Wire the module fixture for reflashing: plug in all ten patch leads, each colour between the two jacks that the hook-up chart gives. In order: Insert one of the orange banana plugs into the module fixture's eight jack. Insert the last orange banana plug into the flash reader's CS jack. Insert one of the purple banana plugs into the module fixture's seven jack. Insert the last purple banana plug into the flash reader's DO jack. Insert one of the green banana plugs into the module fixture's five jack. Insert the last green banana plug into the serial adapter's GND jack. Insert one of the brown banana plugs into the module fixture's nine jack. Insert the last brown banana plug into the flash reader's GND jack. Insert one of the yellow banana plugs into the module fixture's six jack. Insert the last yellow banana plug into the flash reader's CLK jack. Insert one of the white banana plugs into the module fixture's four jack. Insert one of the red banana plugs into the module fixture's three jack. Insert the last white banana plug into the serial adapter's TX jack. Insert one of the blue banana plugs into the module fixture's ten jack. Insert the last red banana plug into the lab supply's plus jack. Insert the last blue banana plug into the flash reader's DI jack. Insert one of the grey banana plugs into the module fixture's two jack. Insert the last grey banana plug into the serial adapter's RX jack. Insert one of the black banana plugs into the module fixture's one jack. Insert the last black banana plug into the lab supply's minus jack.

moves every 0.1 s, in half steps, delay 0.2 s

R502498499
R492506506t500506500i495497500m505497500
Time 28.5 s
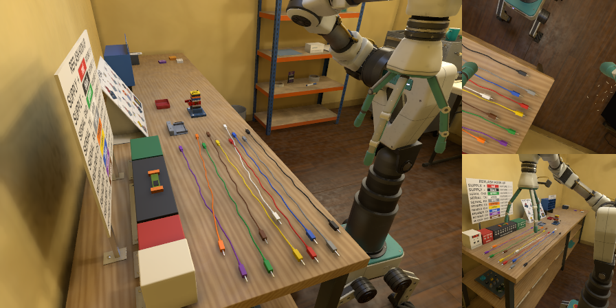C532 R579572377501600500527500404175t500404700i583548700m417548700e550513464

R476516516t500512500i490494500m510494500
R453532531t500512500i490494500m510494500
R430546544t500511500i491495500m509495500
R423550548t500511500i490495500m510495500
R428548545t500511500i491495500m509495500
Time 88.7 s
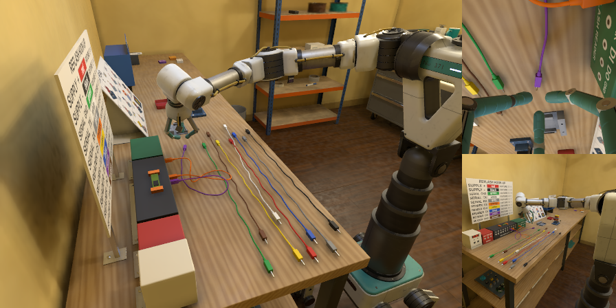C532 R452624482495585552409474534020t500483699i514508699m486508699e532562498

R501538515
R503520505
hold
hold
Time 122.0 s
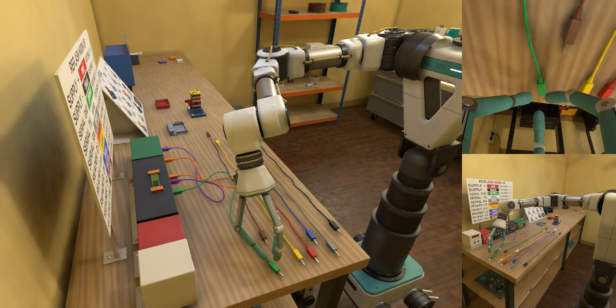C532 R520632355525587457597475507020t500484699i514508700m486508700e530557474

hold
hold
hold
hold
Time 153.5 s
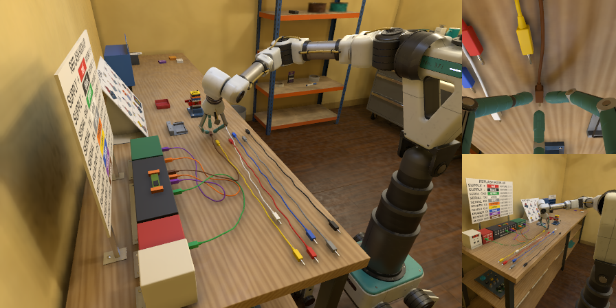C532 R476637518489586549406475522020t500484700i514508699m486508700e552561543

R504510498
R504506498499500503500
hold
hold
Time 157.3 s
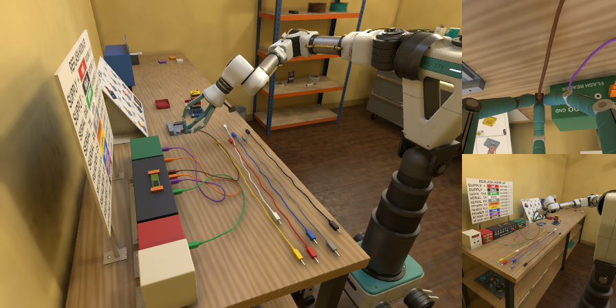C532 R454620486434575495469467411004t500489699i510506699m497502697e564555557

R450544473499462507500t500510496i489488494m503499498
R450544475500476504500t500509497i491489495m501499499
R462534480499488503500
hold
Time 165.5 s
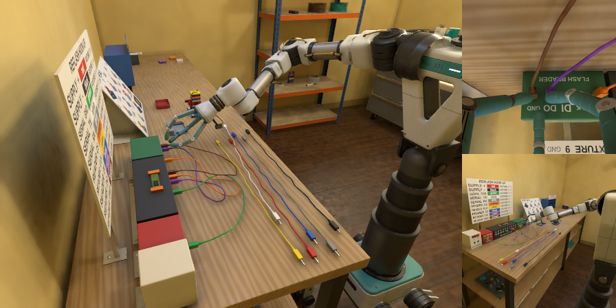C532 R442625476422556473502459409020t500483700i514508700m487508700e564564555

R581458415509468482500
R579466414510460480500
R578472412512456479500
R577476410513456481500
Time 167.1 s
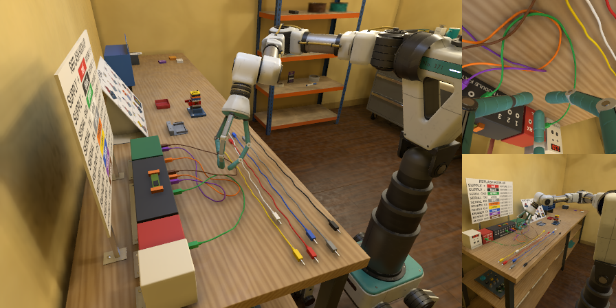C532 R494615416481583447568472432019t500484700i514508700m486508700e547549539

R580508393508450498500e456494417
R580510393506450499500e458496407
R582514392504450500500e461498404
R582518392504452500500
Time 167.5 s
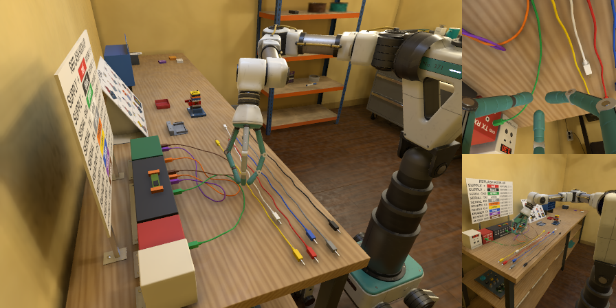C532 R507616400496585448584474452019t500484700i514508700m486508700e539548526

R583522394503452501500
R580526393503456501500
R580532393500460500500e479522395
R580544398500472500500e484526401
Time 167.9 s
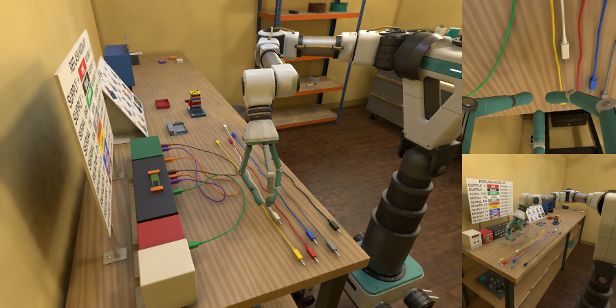C532 R521620383510586451594475476019t500484700i514508700m486508700e533548510

R575554407500484500500e490530409
R558558430e495534434
R539552452
R520536477
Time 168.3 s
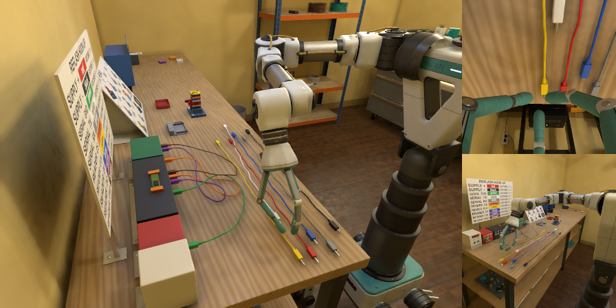C532 R533627367518587453596475490019t500484700i514508700m486508700e530552493

R511518490498500501500
hold
hold
hold
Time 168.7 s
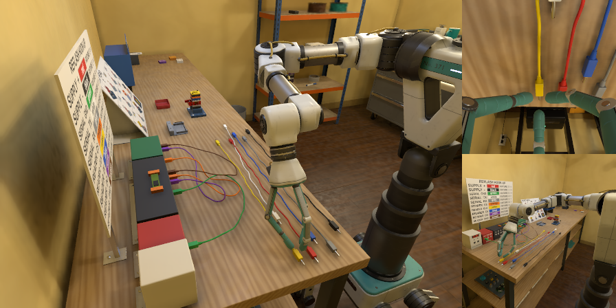C532 R537633363518587453596475491019t500484700i514508700m486508700e530556487

hold
hold
R502500499
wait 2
R502510499500498500500
R500520500
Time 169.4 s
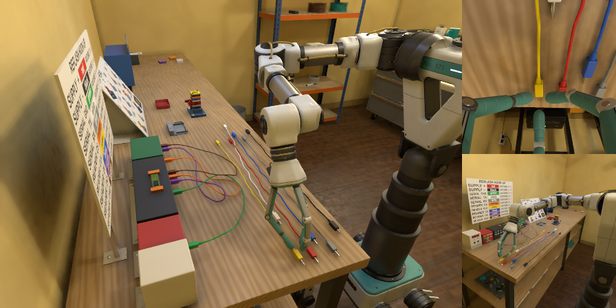C532 R537633363518586453596475491019t500484700i514508700m486508700e530556487

R502526499
R502526499
R502524499
R502520499
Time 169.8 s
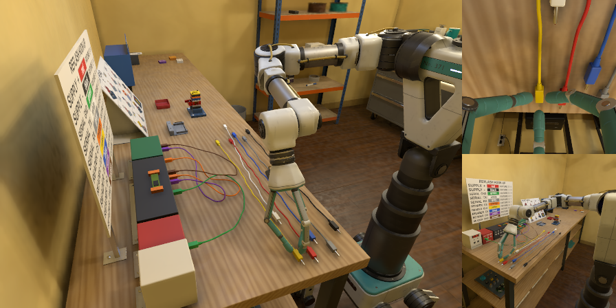C532 R536637363518586453596475492019t500484700i514508700m486508700e530558487

hold
hold
R504502500502500499500
Rt500499500
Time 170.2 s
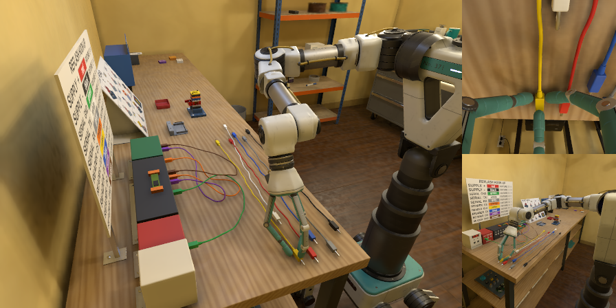C532 R536639363518586453597475492019t500484699i514508700m486508700e530560487

hold
hold
Rt500504500i496497500m505497500
hold
Rt500504500i496497500m505497500
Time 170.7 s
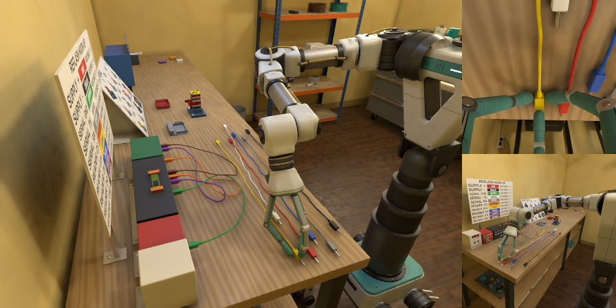C532 R536640363518587453596475492018t500484699i514508699m487508700e530560487

R502502499t500501500i498498499m504498499
R502502499t500506498i492495497m509495496
Ri491495496m510494495
R501490502m510494496
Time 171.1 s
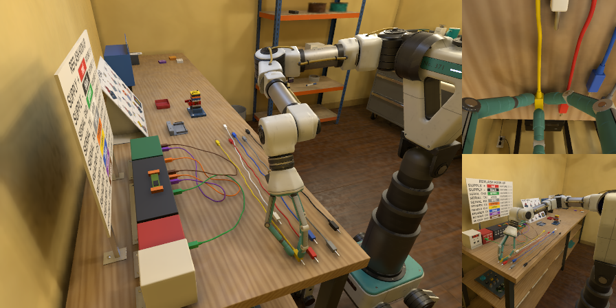C532 R537639363519586453596475492013t500487700i511506700m488507700e530560487

R498468505i492494497m507496498
R490442516501508502500t500506498m505498499e498464523
R477418531501520502500t500507497i491492496m501500500e499452545
R467414547500534500500t500508497i490491495m501500500e502450565
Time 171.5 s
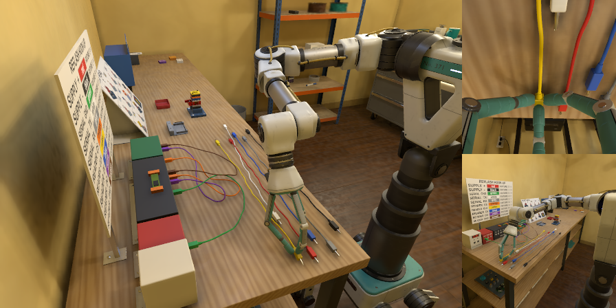C532 R536637363519587454596475491007t500488699i509507699m495503697e530559487

R458424556500542500500i491490495
R453440560497548499500i491489495m502499500
R451450561497550499500
R450460563497550499500i492488495
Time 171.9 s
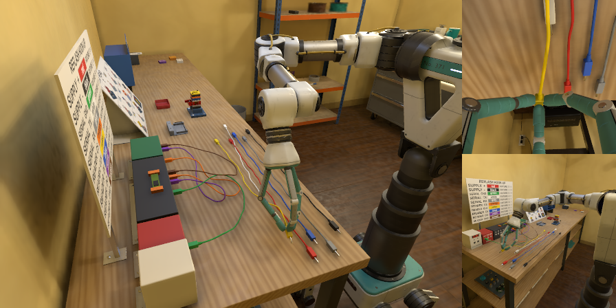C532 R530625371510587451593475474006t500489698i509507699m494503697e530552496

R447466565497550499500
R445474566496550502500i492488495m501500500
R444478564496550502500
R444484564495550503500i491488495m500501500e521502563
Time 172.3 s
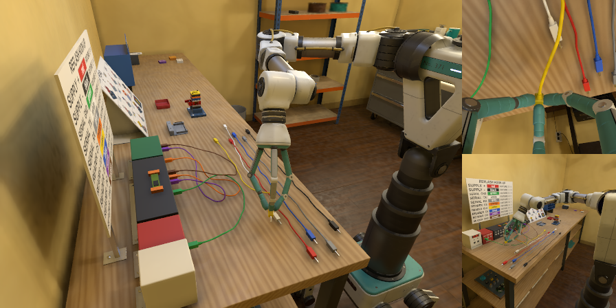C532 R520619381496586449582474450006t500489698i510506699m495503698e532550508

R442486563495550503500
R442492563493550503500
R439494562493550503500
R438498561491550504500
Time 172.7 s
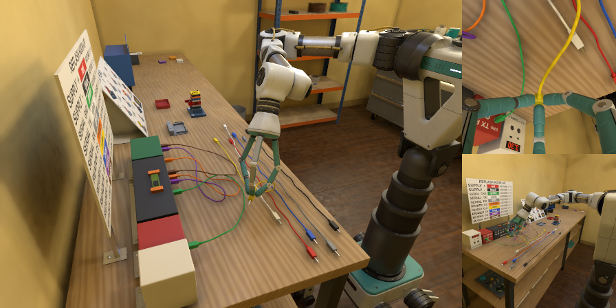C532 R509616392481584450566473430006t500489698i510506699m495503698e536550518

R439500558492550506500
R437504554493550508500t501509497m499500501
R436508552493550508500
R436512551491550509500
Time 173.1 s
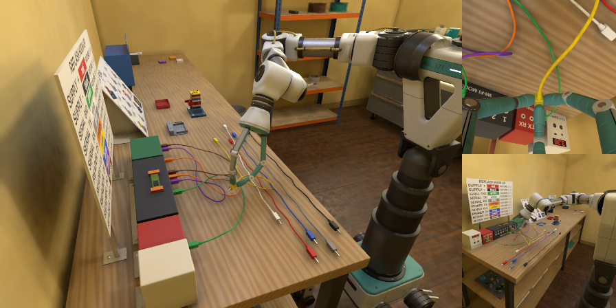C532 R498616402465581453544471415006t500489698i510506699m494504698e539553525

R435516549492550511500e509530509
R433520545493550512500e505530502
R430526540493550514500e500532491
R423536534493546514500
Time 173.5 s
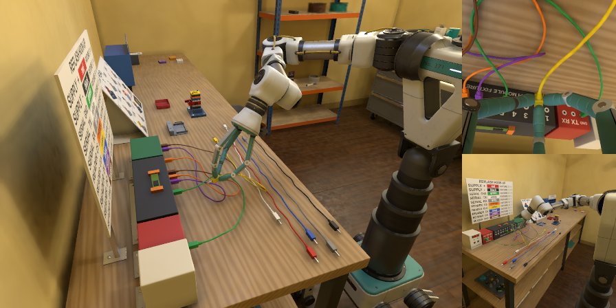C532 R486618411450578462521468408007t500489698i510506699m493504699e541557528

R414546528494538512500
R414552519495526509500
R425550509
R449538500t501509497i490488494m501499499
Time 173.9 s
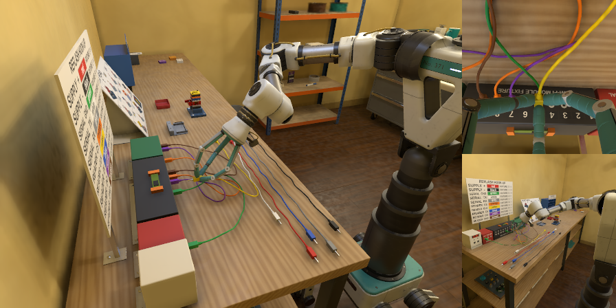C532 R472624417437573473500466406007t500489698i510506699m493504699e540563525

R474520497
hold
R499500498
hold
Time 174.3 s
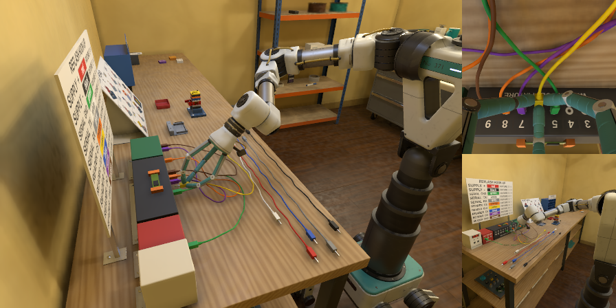C532 R463630418435572475497465406007t500489698i509506699m494504698e540567522

hold
R496496497501500497500
R489494496504500494500t500507498i490494496m507496497
R486492493
R488494493
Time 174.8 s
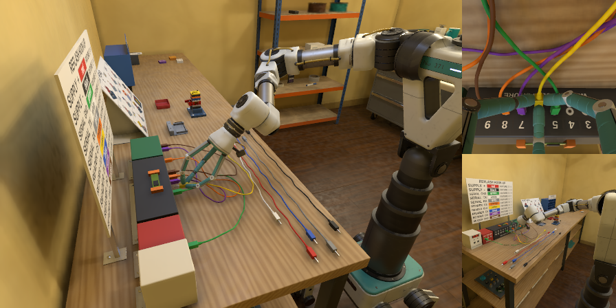C532 R463631418435572475497465406007t500489698i509506699m494504698e540567522

R490496494
R492498497
R495498498
hold
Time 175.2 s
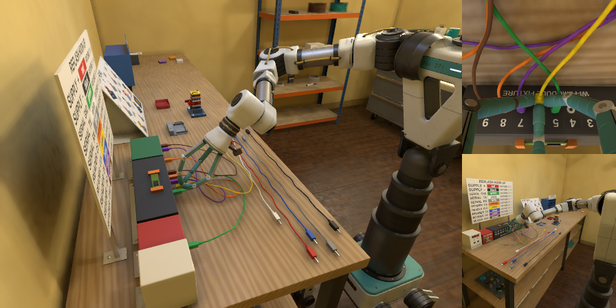C532 R461630417437574476496466406005t500489698i508507699m496502697e538566519

Rt500508497i490491495m504498498
Rt500510497i488490495m505497498
Rt500511496i487489494m507496497
R501498497t500509497i490490495m504498498
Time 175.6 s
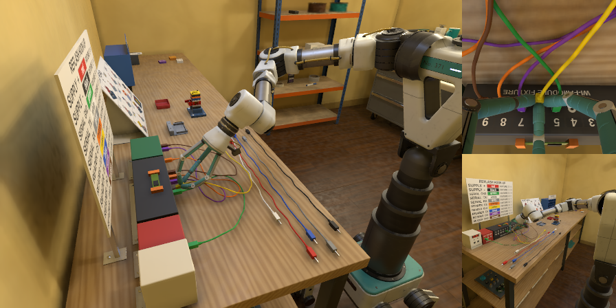C532 R460630417437574476496466406004t500489698i508507698m497501696e538566519

R504498498t500511496i488488494m507497497
R509498500
R514498502
R517498503t500507498i492491497m502499500e502494510
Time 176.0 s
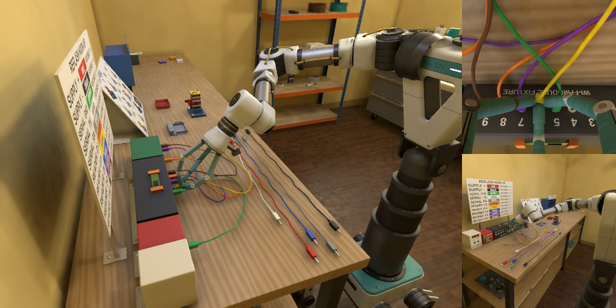C532 R460630417437574476496466406003t500489698i508508698m498501696e538566519

R515498504
Ri492490496
hold
hold
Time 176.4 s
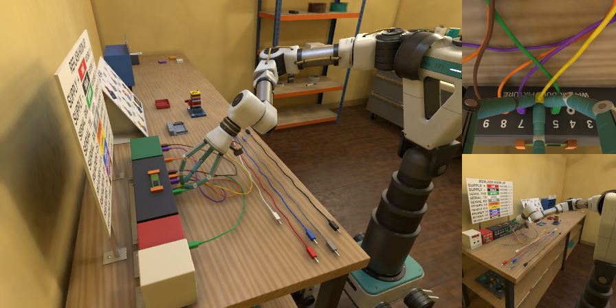C532 R462630418437574476496466406004t500489698i508508699m497502697e538565520

hold
R504498500497498508500
R505498502493494514500
R508500503492492521500
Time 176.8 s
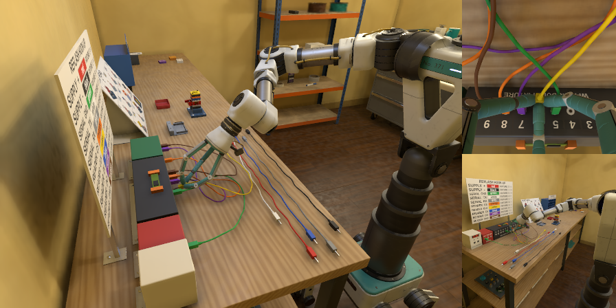C532 R462630418437574476496466406004t500489698i508507699m497501697e538565520

R508500503490490525500
R508502503489490528500
R508502503487490528500
R507502501490492520500
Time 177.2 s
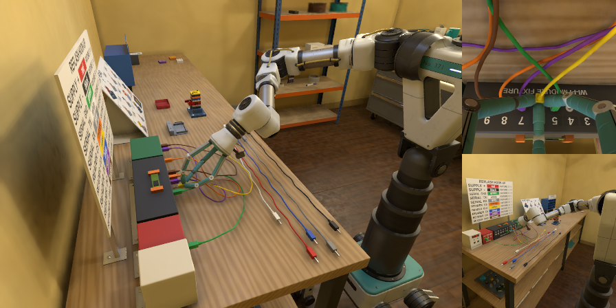C532 R462630418430565471504462407004t500489698i508507699m497501697e541569524

hold
Ri493489496
hold
Ri491492496m504498498
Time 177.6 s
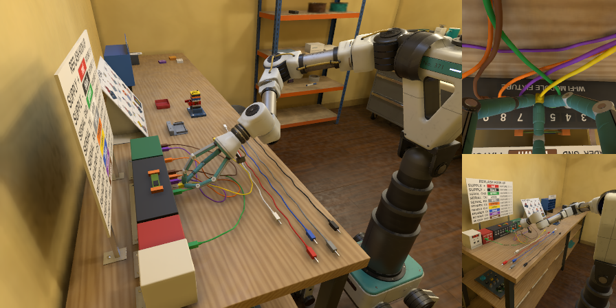C532 R463630418425556465511458410004t500489698i508507699m497501697e545574528

hold
R499496498499500503500
R494498496
R488498494498502505500
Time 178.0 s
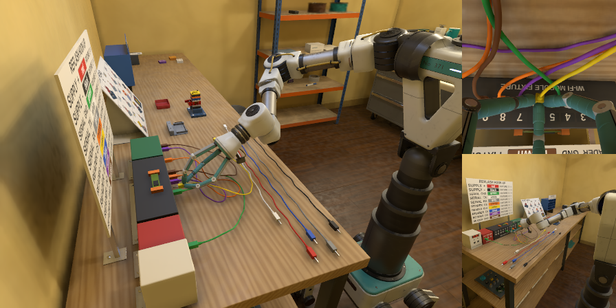C532 R463630418425555464512458410004t500489699i508508699m497501697e545574528

R488498494
R491498495
hold
hold
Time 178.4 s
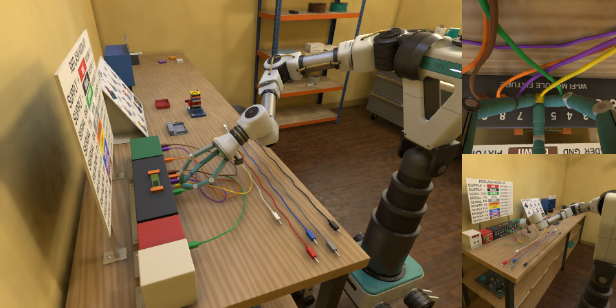C532 R461630417423553465512458410004t500489699i508508699m497501697e545575528

hold
R499498498t500509497i489491495m506497498
R498498496t500512496i486489493m509495496
R494498496t500513495i484488492m511494495
R491498495t500515495i481486491m513493494
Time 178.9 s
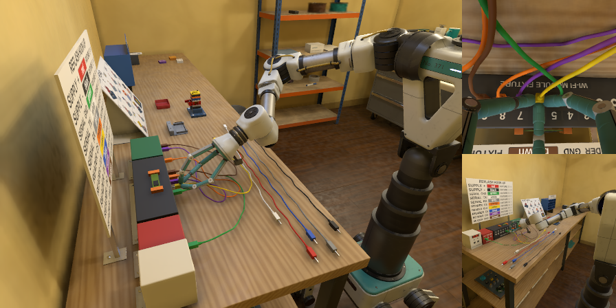C532 R460630417423553465512458410003t500489698i508508699m498501696e545575527

R487498495t500517494i479485490m515492493
R486498493t500518493i478484489m516491492
hold
R494498496
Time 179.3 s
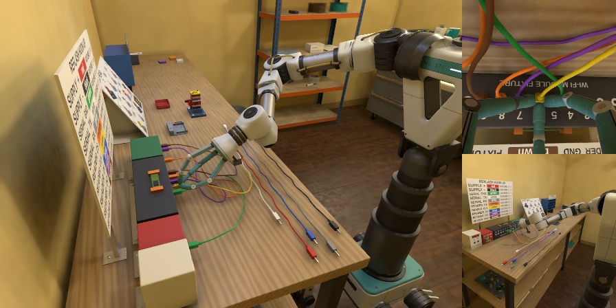C532 R459630417423553464512458410002t500490698i507508699m499501696e544575527

Rt500517494m515491493
hold
hold
R501500497502504499500t500515494i480485490m512492494
R508500498502508499500t500507498i490491495m503498499
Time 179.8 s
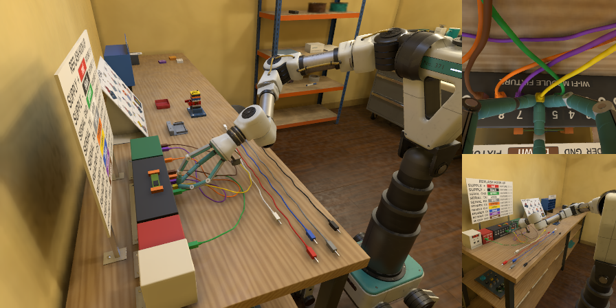C532 R458630417423553464512458410001t500490698i508508699m499501696e544575526

R515498499501512497500t500499501i501497500m492504503
R523498502501514497500t500496502i505500501m489506504
R525496501501512497500t500496501i506499501m488507504
R523496502501510497500i505499500m494503501e496496495
